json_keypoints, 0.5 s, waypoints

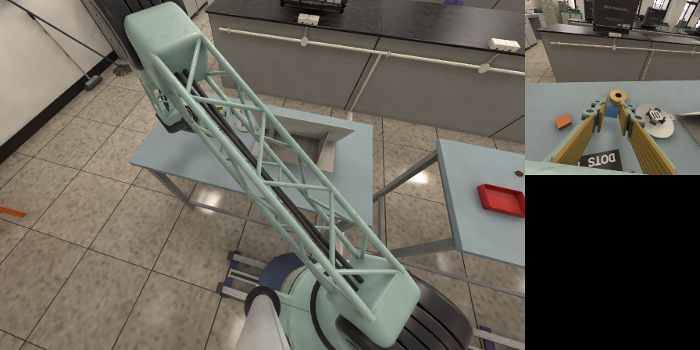R 753 657 891, 81 -21 -54, -26 -97 0, 29. Base. Camera 43 228 1629, 46 13 -88, 27 -96 0
{"arm": {"points": [655.5, 682.6, 956.1, 759.1, 680.6, 890.9, 746.5, 633.3, 890.7]}, "base": [0.0, 0.0, 0.000]}

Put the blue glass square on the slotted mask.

{"arm": {"points": [646.2, 557.0, 976.9, 747.4, 573.3, 910.7, 744.9, 529.1, 910.8]}, "base": [0.0, -0.5, 0.000]}
